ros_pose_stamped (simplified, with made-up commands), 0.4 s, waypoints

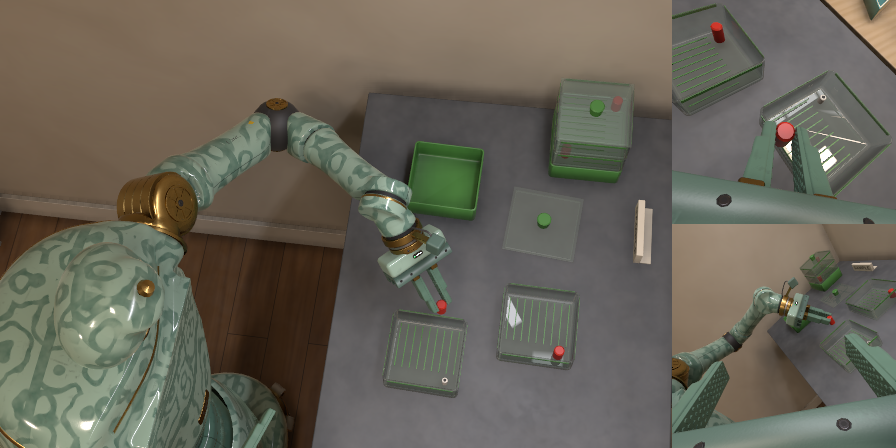R 383 -93 338, 23 94 -25, 86 -32 -40, 110. L 531 228 105, 50 -50 -71, -71 -71 0, 17. Base. Camera 601 -384 1801, -14 39 -91, 98 18 -8
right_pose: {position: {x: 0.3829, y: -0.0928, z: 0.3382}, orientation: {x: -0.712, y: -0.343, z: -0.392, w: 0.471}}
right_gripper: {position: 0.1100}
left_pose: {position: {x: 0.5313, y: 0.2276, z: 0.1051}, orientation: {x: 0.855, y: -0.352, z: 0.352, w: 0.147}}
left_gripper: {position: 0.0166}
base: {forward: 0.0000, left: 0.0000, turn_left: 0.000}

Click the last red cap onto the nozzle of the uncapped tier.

right_pose: {position: {x: 0.3828, y: -0.0932, z: 0.3383}, orientation: {x: -0.712, y: -0.343, z: -0.392, w: 0.471}}
left_pose: {position: {x: 0.5620, y: 0.1425, z: 0.0995}, orientation: {x: 0.854, y: -0.351, z: 0.355, w: 0.146}}
left_gripper: {position: 0.0000}
base: {forward: 0.0003, left: 0.0000, turn_left: 0.000}
